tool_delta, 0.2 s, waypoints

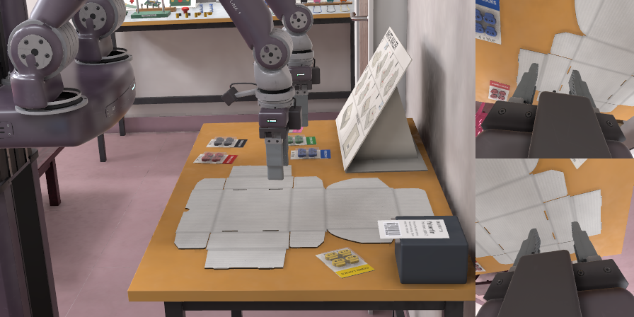R 48 498 1384, 0 100 6, -19 6 -98, 55. L 114 507 1720, -1 100 -7, 2 -7 -100, 54. Base. Camera 652, -2 33 94, 100 5 0

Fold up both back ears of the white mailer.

R540515548499502497497 L510506554502500503500 B500500500
